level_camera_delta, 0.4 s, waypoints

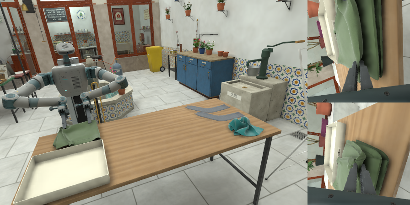R -730 662 1192, 30 56 -77, -20 83 52, 10. L -557 662 1257, 30 56 -78, -20 83 52, 8. Base. Camera 728, -3 39 92, 100 7 0

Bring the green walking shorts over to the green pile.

R495512514500500500495 L495511514500500500498 B500500500
